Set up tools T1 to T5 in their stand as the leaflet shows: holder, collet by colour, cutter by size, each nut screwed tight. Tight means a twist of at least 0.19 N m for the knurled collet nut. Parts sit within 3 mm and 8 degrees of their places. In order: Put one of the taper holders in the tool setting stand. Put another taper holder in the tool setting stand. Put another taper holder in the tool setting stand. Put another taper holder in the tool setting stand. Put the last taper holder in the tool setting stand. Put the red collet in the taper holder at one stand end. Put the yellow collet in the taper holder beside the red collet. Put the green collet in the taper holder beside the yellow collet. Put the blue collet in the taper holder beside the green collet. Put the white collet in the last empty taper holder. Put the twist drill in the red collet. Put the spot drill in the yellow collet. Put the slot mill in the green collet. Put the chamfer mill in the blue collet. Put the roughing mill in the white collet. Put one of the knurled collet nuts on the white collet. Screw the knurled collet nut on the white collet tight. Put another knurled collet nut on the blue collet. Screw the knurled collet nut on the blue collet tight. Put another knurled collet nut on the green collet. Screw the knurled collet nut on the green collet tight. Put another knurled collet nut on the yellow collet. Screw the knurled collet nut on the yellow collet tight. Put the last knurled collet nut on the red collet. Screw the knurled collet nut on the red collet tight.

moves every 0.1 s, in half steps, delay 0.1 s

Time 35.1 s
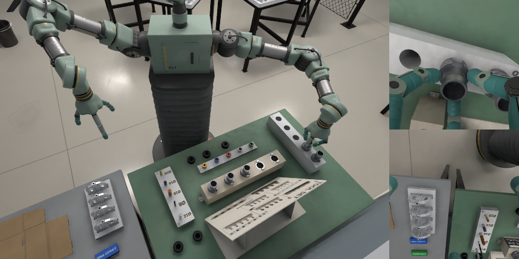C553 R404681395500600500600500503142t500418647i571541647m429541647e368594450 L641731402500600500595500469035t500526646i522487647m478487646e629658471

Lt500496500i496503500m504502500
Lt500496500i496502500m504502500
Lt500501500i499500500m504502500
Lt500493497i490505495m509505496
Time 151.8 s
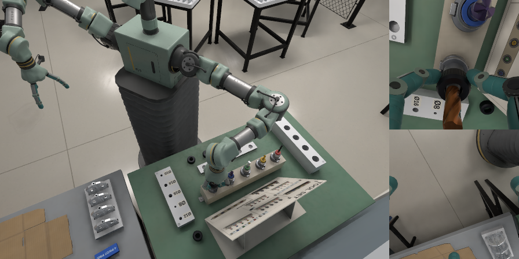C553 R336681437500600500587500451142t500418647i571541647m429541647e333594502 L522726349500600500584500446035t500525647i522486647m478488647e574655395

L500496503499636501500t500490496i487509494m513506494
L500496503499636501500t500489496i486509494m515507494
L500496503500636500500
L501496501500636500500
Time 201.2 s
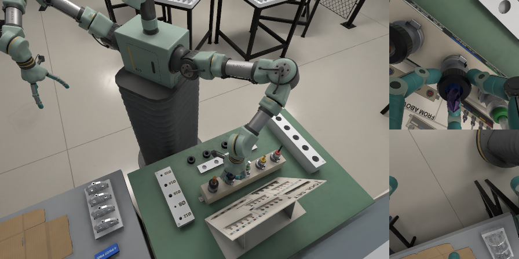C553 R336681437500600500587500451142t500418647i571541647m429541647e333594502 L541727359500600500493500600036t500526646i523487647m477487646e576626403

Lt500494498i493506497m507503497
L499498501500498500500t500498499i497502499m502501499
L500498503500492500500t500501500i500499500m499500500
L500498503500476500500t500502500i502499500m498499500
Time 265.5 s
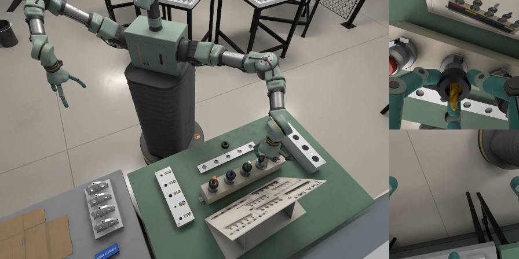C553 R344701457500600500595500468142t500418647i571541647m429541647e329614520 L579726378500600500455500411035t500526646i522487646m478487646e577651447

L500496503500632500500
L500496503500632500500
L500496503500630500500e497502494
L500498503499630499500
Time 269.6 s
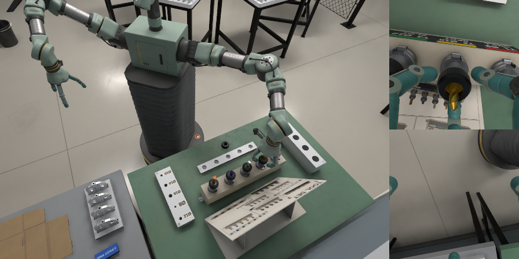C553 R344701457500600500595500468142t500418647i571541647m429541647e329614520 L580726377500600500527500596048t500532646i528484646m473484646e578653447

hold
hold
hold
Lt500497500i497501500m503502500
L499496504500504500500t500496500i497502500m504502500
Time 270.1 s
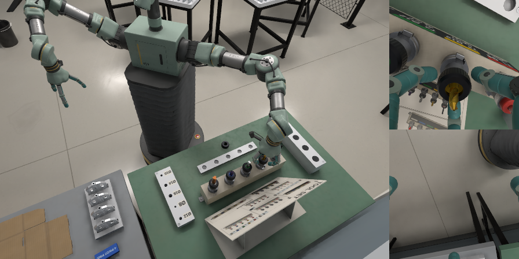C553 R344701457500600500595500468142t500418647i571541647m429541647e329614520 L580726378500600500516500599047t500532646i527484646m473485646e578653447

L499496504500524500500t500496500i497502500
L499496504500550500500t500496500i497502500m504502500
L499496504499586499500t500496500i497502500m504502500
L499498504499612499500t500496500i497502500m499500500
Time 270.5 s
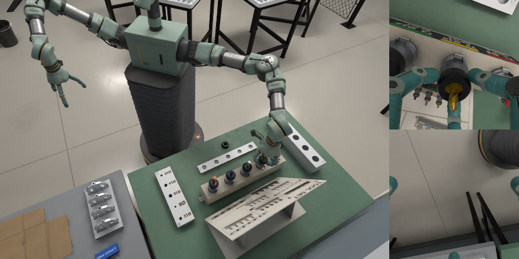C553 R344701457500600500595500468142t500418647i571541647m429541647e329614520 L580726378500600500540500592038t500527646i524486646m477487647e578653447

L499498504500628500500t500499499m502501499e497502494
L497496503500634500500t500495498i493504497m509504497
L500496503500636500500t500492496i489507495m514507494
L500496503500636500500t500492497i491506496m513506495
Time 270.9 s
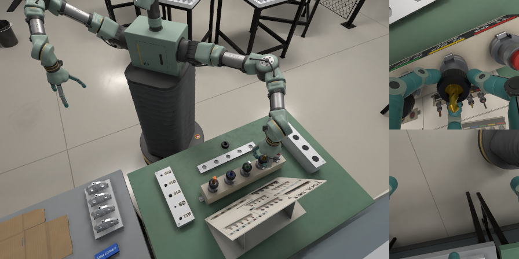C553 R344701457500600500595500468142t500418647i571541647m429541647e329614520 L580726378500600500589500545036t500526646i522486646m477487646e578653447

L499496504499636499500t500491497i490507496m513506495
L499494504499636499500i489507495m514507494
L499494504499636499500t500491497e497496497
L499496504501636499500
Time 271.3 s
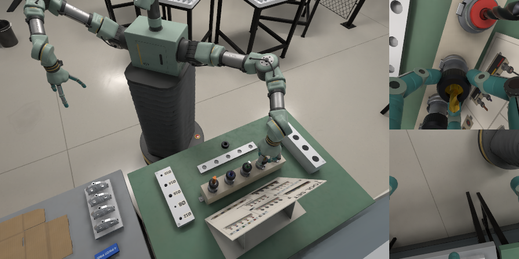C553 R344701457500600500595500468142t500418647i571541647m429541647e329614520 L580727378500600500590500456035t500526646i522487646m477488646e578652447

L499496504501636499500
L499496504500636500500e496498493
L499494504500636500500
L499496504500636500500
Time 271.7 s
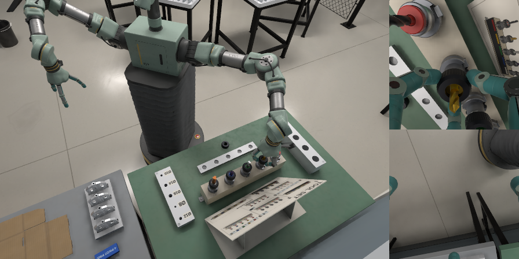C553 R344701457500600500595500468142t500418647i571541647m429541647e329614520 L580727378500600500529500404035t500526646i522487646m478488646e577651447

L499496504500638500500
L499496504500638500500e496500496
L500494503500636500500
L500496503500636500500
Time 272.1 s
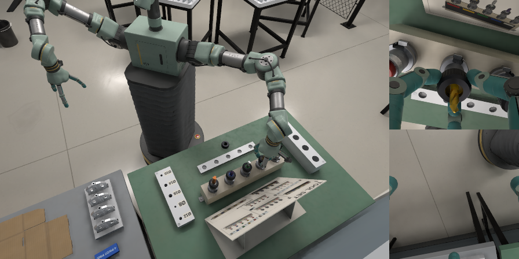C553 R344702457500600500595500468142t500418647i571541647m429541647e329614520 L579727378500600500449500414035t500526646i522487646m478488646e577651447

L500494503500636500500t500492497i490506496m513505495
L499496504500636500500t500491496i489507495m514506494
L499496504500636500500e499502496
L499496504500636500500
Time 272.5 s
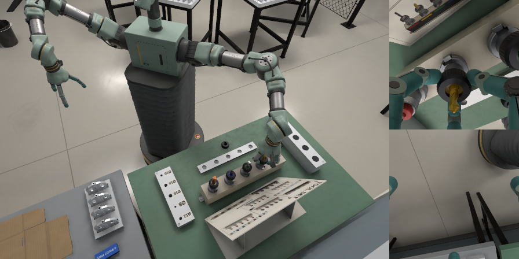C553 R344701457500600500595500468142t500418647i571541647m429541647e329614520 L579727378500600500402500478035t500526646i522487646m478487646e577650446

L500496503500636500500t500492497i490506496m512506495
L500494503500628500500t500491497i488506495m514507494
L499494504500590500500t500492497i490506496m512506495
L499494504500548500500t500493498i491505497m511505496
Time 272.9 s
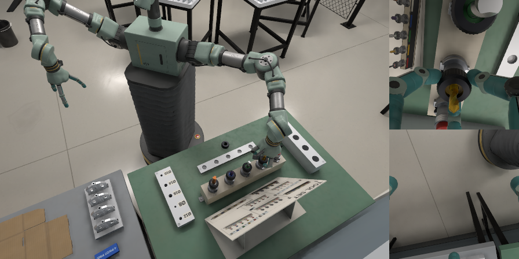C553 R344701457500600500595500468142t500418647i571541647m429541647e329614520 L580727378500600500414500550035t500526646i523487646m478488646e577650446

Lt500494498i492504497m509504497
hold
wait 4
L499494504
hold
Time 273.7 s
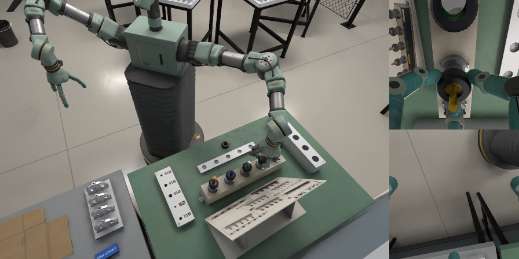C553 R344701457500600500595500468142t500418647i571541647m429541647e329614520 L580727378500600500417500556036t500526646i523487646m478487646e577650446

hold
L499494504499498501500t500497499i496502498m505502498
L499494504499492501500t500501500i499500500m500501500
L499494504500476500500t500502500i501499500m499499500
L499494504500452500500t500503500i502499500m497499500
L499494504500418500500t500503500i503498500m497498500e499504496
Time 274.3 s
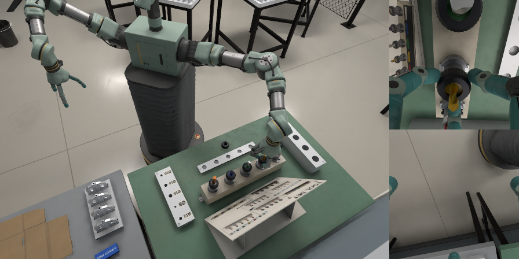C553 R344701457500600500595500468142t500418647i571541647m429541647e329614520 L580726378500600500411500545040t500528646i525486646m476486646e577650447

L499496504499390499500
L500496503499372499500m497498500
L497496503500366500500t500501500i501499500
L497496503500364500500t500502500i501499500e499506496
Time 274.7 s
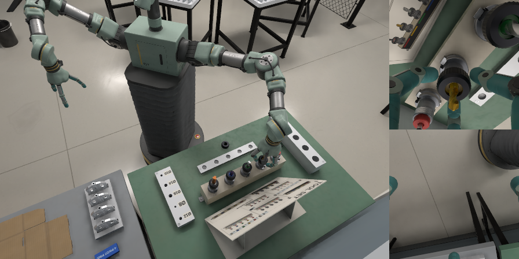C553 R344701457500600500595500468142t500418647i571541647m429541647e329614520 L580726378500600500403500476046t500531646i527485646m473484646e577650447

L499496504500364500500
L500496503500364500500
L500496503500364500500
L497496503500364500500
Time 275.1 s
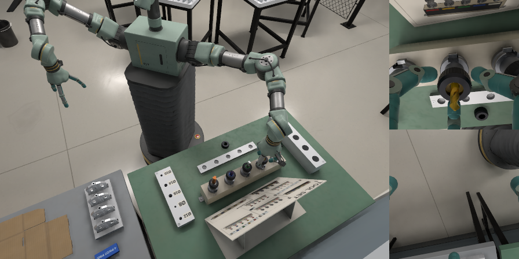C553 R344701457500600500595500468142t500418647i571541647m429541647e329614520 L580726378500600500452500412048t500532646i528484646m472484646e577651447

L499496504499364499500
L499496504499364499500
L500496503499364499500e500504500
L499496504500364500500
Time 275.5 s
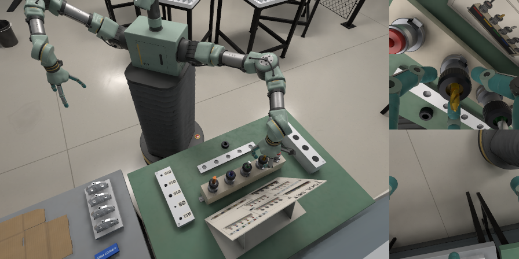C553 R344701457500600500595500468142t500418647i571541647m429541647e329614520 L580726378500600500531500405048t500532646i528484646m472484646e577651447

L497496503500364500500
L499496504500364500500
L500496503500364500500e499506496
L500496503500364500500
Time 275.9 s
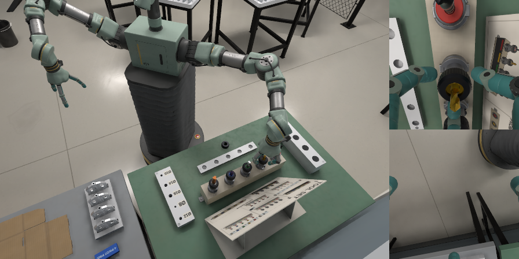C553 R344701457500600500595500468142t500418647i571541647m429541647e329614520 L579726378500600500591500458048t500532646i528484646m472484646e578652447

L499496504500364500500
L497496503499364499500
L499496504499364499500
L500496503499364501500e500506497
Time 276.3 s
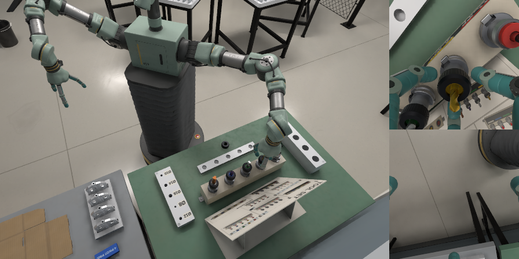C553 R344701457500600500595500468142t500418647i571541647m429541647e329614520 L580726378501600500592499538048t500532646i528484646m472484646e578652447

L499496504499364501500
L499496504499364501500
L499496504500372500500
L499496501500410500500
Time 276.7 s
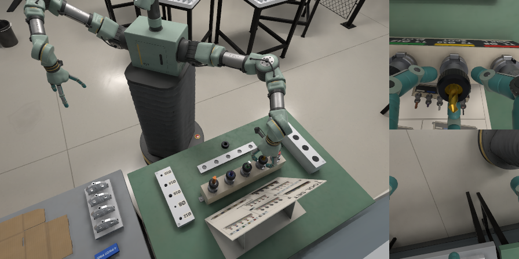C553 R344701457500600500595500468142t500418647i571541647m429541647e329614520 L580726378500600500536500593048t500532646i528484646m472484646e578653448

L499496501500454500500
hold
L499496504
hold
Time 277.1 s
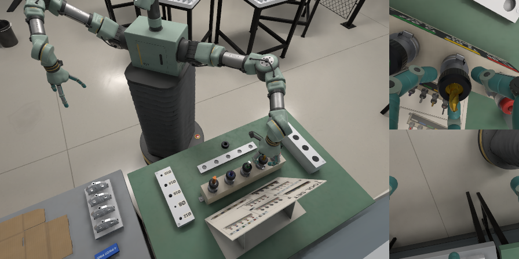C553 R344701457500600500595500468142t500418647i571541647m429541647e329614520 L579726378500600500516500599048t500532646i528484646m472484646e578653447

L499496504500500500500t500497500i497502500m503502500
L499498504t500496500i496502500m504502500
L500498503500504500500i496502500m504502500
L500498503500524500500t500496500i496502500m504502500
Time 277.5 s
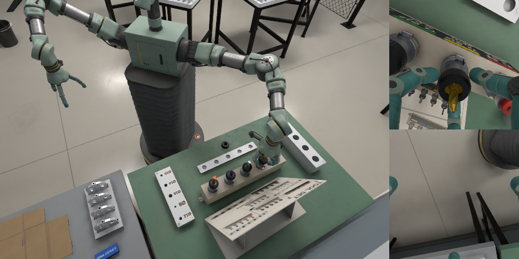C553 R344701457500600500595500468142t500418647i571541647m429541647e329614520 L579727378500600500516500599041t500529646i524486646m475486646e578653447

L500496503500550500500t500496500i496503500m504502500e499504499
L499496504500584500500i501500500m499500500
L499498504500612500500t500498499i496503498m505503498
L499498504500628500500t500494498i490506496m510506496
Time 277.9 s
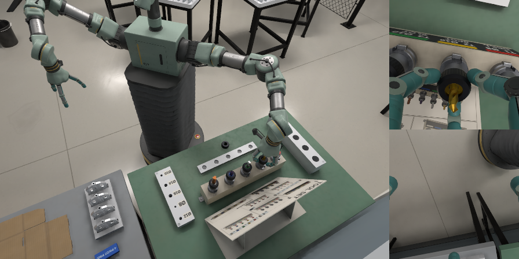C553 R344701457500600500595500468142t500418647i571541647m429541647e329614520 L580727378500600500556500583038t500526646i523486647m476487647e578653447

L499496504499634499500t500491496i486509493m515508493
L499496504499636499500i487508495m515506494
L499494504500636500500e497498497
L499494504500636500500i488508495
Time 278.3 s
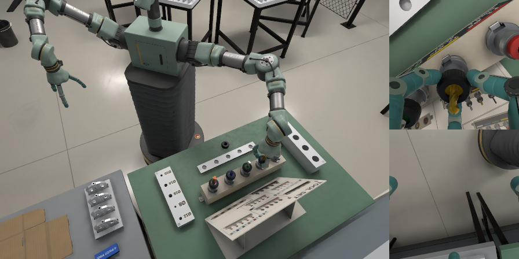C553 R344701457500600500595500468142t500418647i571541647m429541647e329614520 L580727378500600500599500516035t500525646i522487646m477488646e578652447

L499494504500636500500
L499496504500636500500
L499494504499636499500
L499494504499636499500e497498497
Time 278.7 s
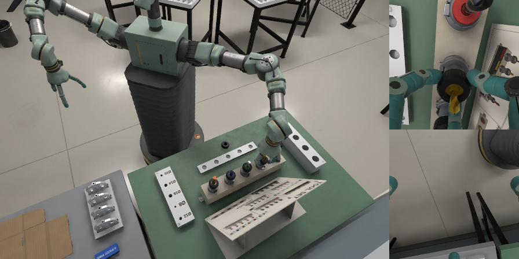C553 R344701457500600500595500468142t500418647i571541647m429541647e329614520 L580727378500600500579500439035t500526646i522487646m477488646e578652447

L499494504499636499500
L499496504500636500500
L499494504500638500500
L499494504500638500500m514504495e496498493
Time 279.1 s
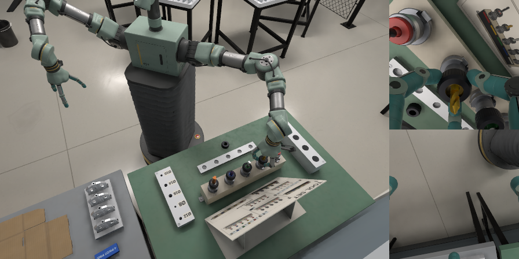C553 R344701457500600500595500468142t500418647i571541647m429541647e329614520 L580727378500600500509500400035t500526646i522488646m477488646e577651447

L499494504500636500500
L499496504500636500500
L499496504500636500500
L499494504499636499500e499500499
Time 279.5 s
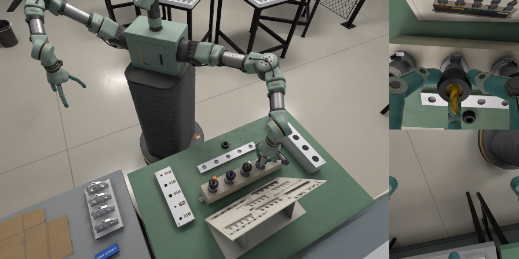C553 R344701457500600500595500468142t500418647i571541647m429541647e329614520 L580727378500600500433500426035t500526646i522488646m478488646e577651447

L499494504500636500500i487506495
L499496504500636500500
L499496504500636500500
L499494504500636500500
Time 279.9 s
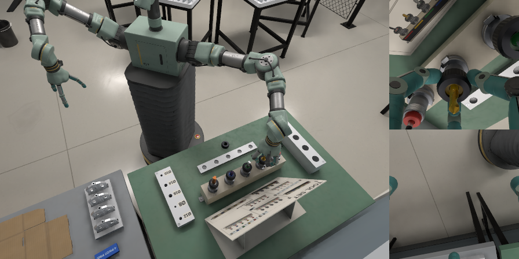C553 R344701457500600500595500468142t500418647i571541647m429541647e329614520 L580727378500600500400500499035t500526646i523488646m478488646e577651447

L499494504500628500500e497500497
L499494504500592500500
hold
hold
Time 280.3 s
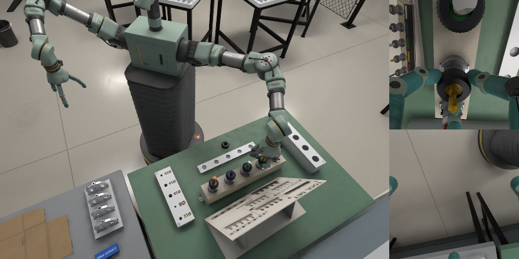C553 R344701457500600500595500468142t500418647i571541647m429541647e329614520 L580727378500600500417500555035t500526645i523487646m478487646e577651447

hold
Li486506494
Lt500494498i489505496m510504496
L499494504500498500500t500498499i496502499m504501499
L499494504500494500500t500501500i501500500m499500500
L499496504500476500500t500502500i502499500m498499500
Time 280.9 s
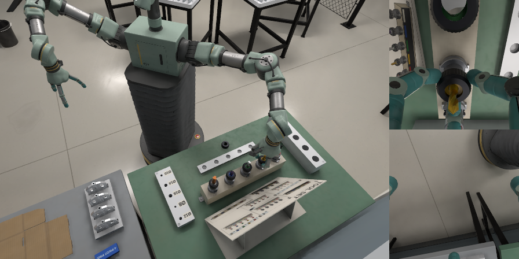C553 R344701457500600500595500468142t500418647i571541647m429541647e329614520 L579727378500600500416500555037t500527646i524487647m477487646e577651447

L500496503500452500500t500503500i502498500m497498500
L500496503500418500500t500503500i502498500
L500496503500392500500t500502500m498499500
L499496504500374500500t500502501i502499500m498499500e500504500
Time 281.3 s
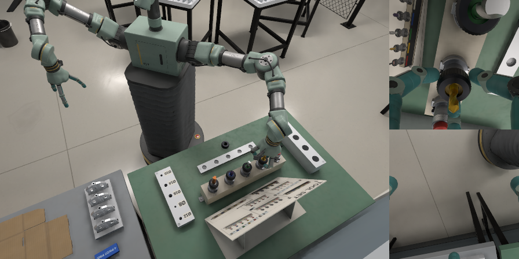C553 R344701457500600500595500468142t500418647i571541647m429541647e329614520 L580727378500600500401500516044t500530646i526485647m474485647e577650447

L499496504500368500500i502499500m498499500
L499498504500366500500t500502501
L499496504500366500500t500501500
L500496503499366499500
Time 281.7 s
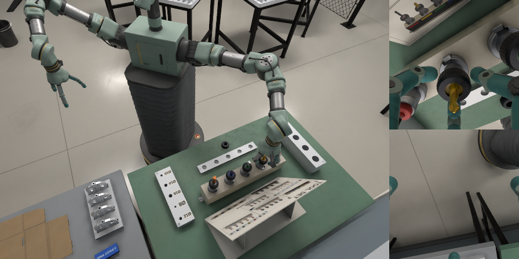C553 R344701457500600500595500468142t500418647i571541647m429541647e329614520 L580727378500600500420500440048t500532647i528484647m472484647e577651447

L499496504499366499500e500504497
L499496504500366500500
L499496504500366500500
L500496503500366500500
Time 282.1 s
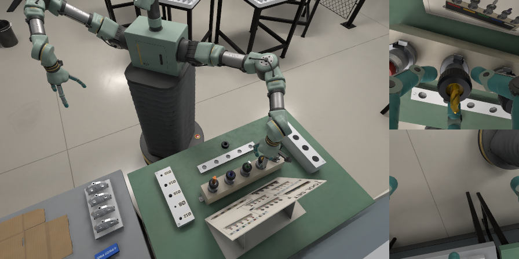C553 R344701457500600500595500468142t500418647i571541647m429541647e329614520 L580727378500600500488500401048t500532646i528484647m472484647e577651447

L499496501500366500500e499506496
L499496504500366500500
L499496504500364500500
L499496504499366499500
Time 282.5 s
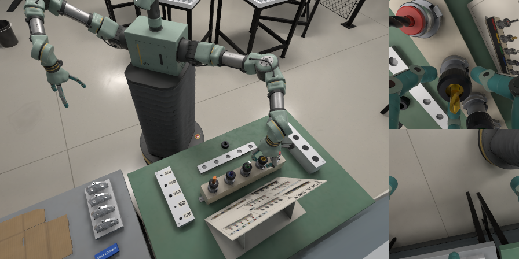C553 R344701457500600500595500468142t500418647i571541647m429541647e329614520 L580727378500600500564500423048t500532646i528484647m472484647e578652447

L499496501500366500500
L497496503500366500500
L499496504500366500500e499504496
L499496504500366500500
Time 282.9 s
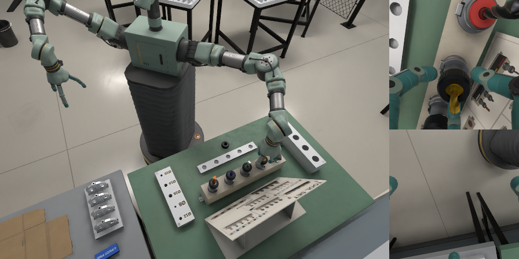C553 R344701457500600500595500468142t500418647i571541647m429541647e329614520 L579727378500600500600500493048t500532646i528484647m472484647e578652447

L500496503500366500500
L500496503500364500500
L500496503500366500500e499506496
L499496504500366500500
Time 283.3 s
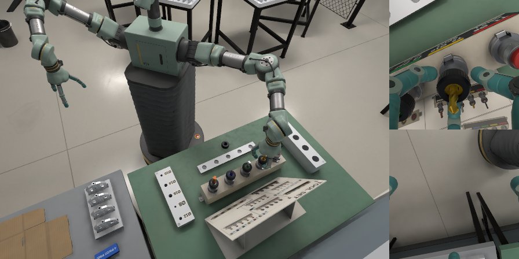C553 R344701457500600500595500468142t500418647i571541647m429541647e329614520 L580727378500600500580500560048t500532646i528484647m472484647e578653447

L499496504500366500500
L499496504499366499500
L499496504499372499500
L499496504500410500500
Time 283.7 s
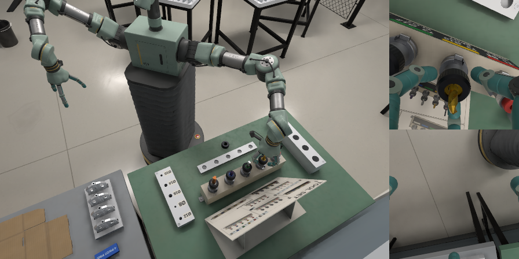C553 R344701457500600500595500468142t500418647i571541647m429541647e329614520 L580727378500600500502500600048t500532646i528484647m472484647e578654447

L499496504500454500500
hold
hold
hold
